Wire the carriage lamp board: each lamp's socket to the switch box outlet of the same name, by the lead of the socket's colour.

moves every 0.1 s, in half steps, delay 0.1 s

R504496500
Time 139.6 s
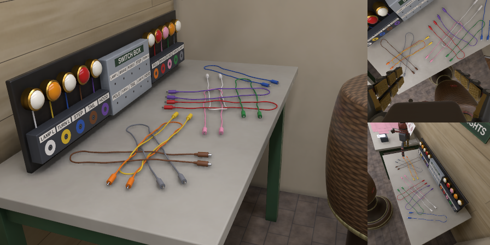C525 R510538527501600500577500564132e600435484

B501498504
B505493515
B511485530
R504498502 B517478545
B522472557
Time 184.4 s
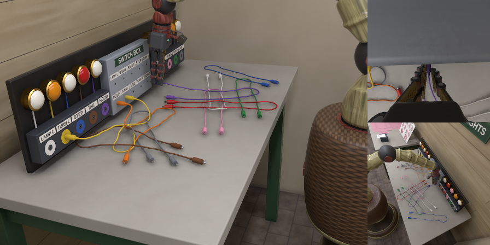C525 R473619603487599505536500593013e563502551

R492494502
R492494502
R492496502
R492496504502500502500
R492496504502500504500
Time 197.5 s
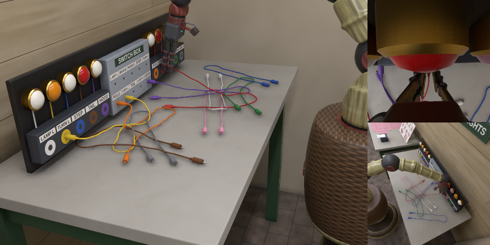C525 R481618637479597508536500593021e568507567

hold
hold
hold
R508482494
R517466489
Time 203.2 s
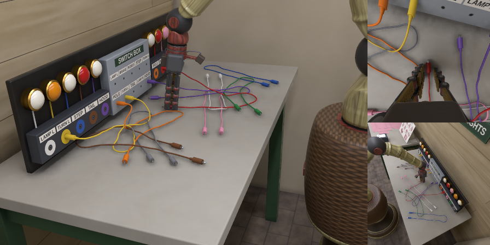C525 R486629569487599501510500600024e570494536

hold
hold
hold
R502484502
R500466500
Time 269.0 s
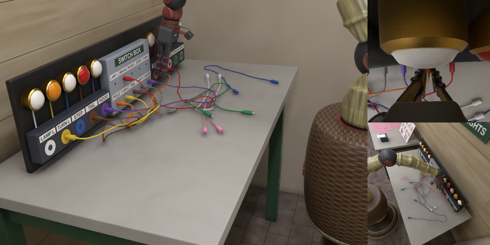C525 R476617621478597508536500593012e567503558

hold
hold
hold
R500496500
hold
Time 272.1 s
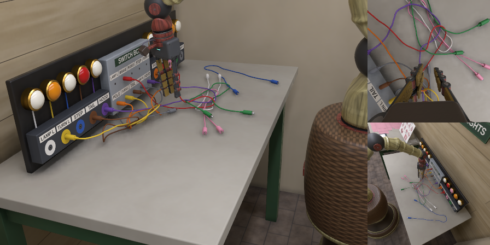C525 R487615561510599509568500426030e568493529

R502496500500500500500
R502498500
R500498498500500500496
R496504492500496500500
R491514481500494500500
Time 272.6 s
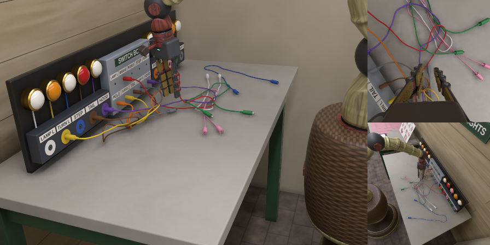C525 R487615560510599509568500426030e567492529

R485528477500492500500
R485540479500492500500
R493546488
R500544496
R506534504
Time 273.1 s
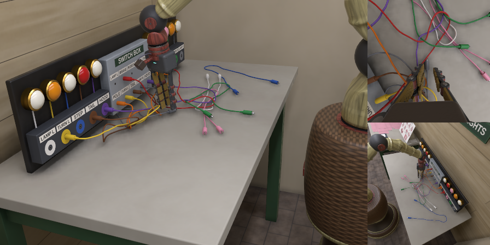C525 R484625556511599510572500430026e562497527

R508524506
R508512506
hold
R506504502500500500500
hold
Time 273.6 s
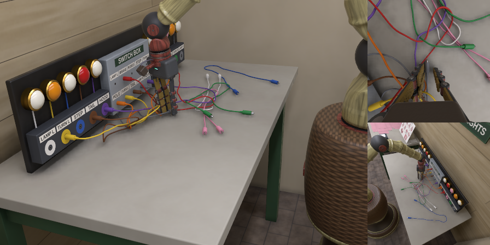C525 R484629556509599510572501430025e561498528

hold
R502504504500500498482
R500506504
R500506504
hold
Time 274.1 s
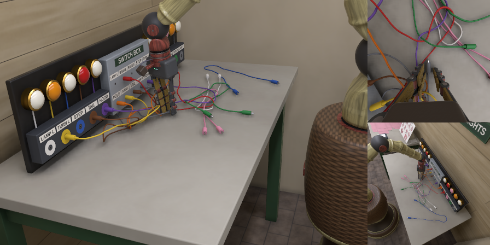C525 R483629557509599510572501431023e560499529

hold
hold
hold
hold
R506486498
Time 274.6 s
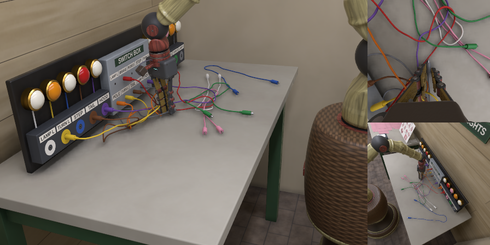C525 R483629557509599511572501430013e560499529

R506466498
R504444500
R504428500
R504422500
R502420502
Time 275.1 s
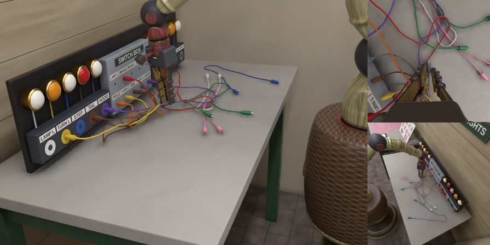C525 R484618557509599510572501431013e564495528

R504422508500498500500
R507424522500492500500
R517444557500474498500
R525468591502458498500
R532490616502448498500
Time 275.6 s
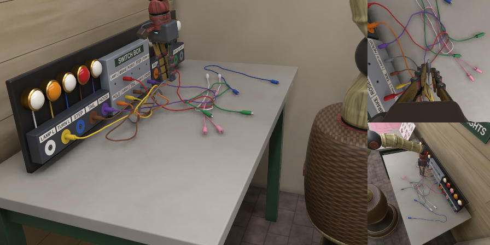C525 R485602564508599511580500440013e571489528

R535502624504444498500
R541506624504442498500
R546506623506440498500
R550506621506440500500
R550506621506440500500
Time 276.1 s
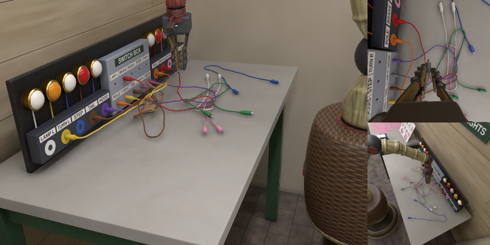C525 R495603595502599516599500486013e576488538

R548506621504440500500
R548506621504440498500
R548508619506440500500
R548508619506440500500
R546506619506442500500
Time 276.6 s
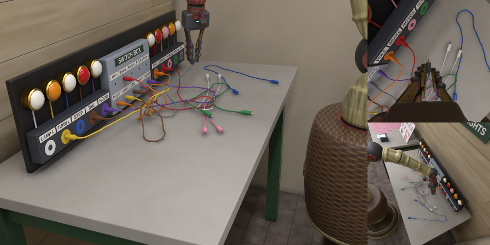C525 R507606626492598517592501538013e583489551

R542504620504442500500
R530506622504442500500
R513506625504442502500
R493506626506446502500
R475506623506450502500
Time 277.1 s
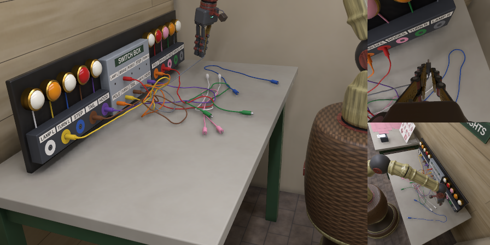C525 R514608657483598511562502578013e585498569

R464512610506458500500
R459524592504466500500
R463532558504478502500
R472534529
R484518507504496502500
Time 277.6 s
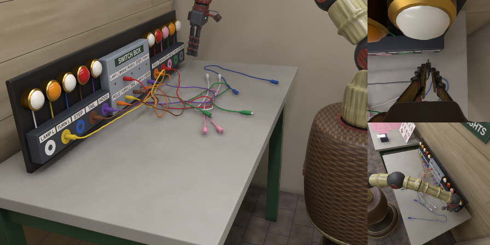C525 R506615681480598507537501593013e578521589

R492502498
hold
hold
R498498498
hold
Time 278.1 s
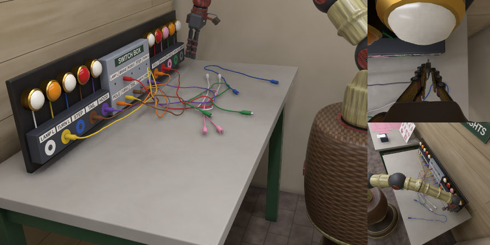C525 R504617681479597508536500593013e576523591

hold
hold
R496496498
R490498499500498502500
R488498499
R490496499
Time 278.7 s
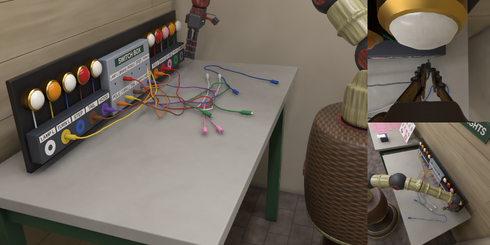C525 R503617682479597508535500594013e576525591

R492492500
R492494500502500500500
R492494502
R488494503
R486494503
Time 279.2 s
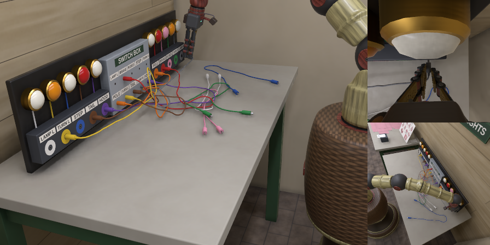C525 R501617682479597508535500594013e574527592

R486492503502500504500
R484490503
R484488503504500506500
R484486503
R480486505
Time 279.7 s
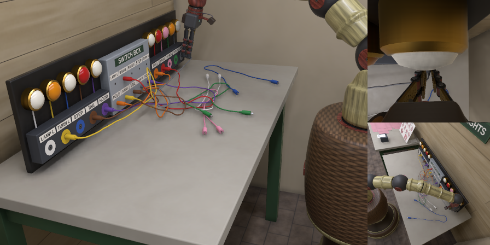C525 R500617683479597507535501594013e573529593

R480488505504500506500
R482490505
R486492503504500506500
R488494501
R492496500504500504500
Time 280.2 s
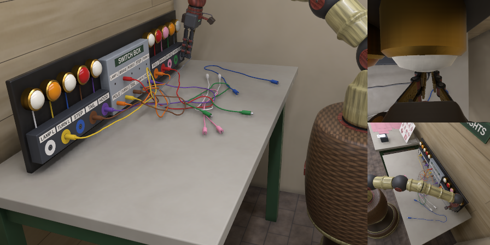C525 R499617683479597507535501594013e573530593

R496498498502500502500
R500500496
R502502496
R504502494
hold
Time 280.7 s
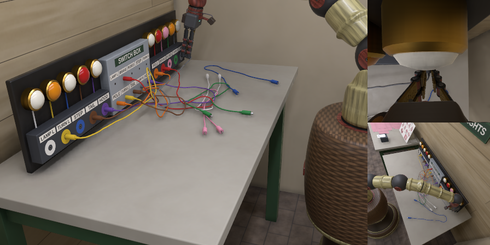C525 R499617683478597508535500594013e573528592

hold
R500502496500500498517
hold
R498502496
hold
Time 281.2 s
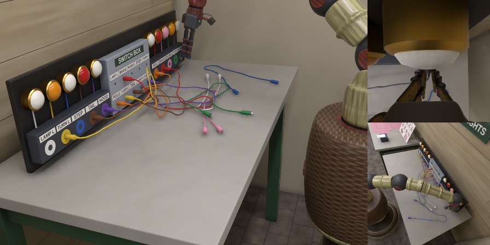C525 R499617683478597509535500593013e574527592

hold
hold
hold
hold
hold
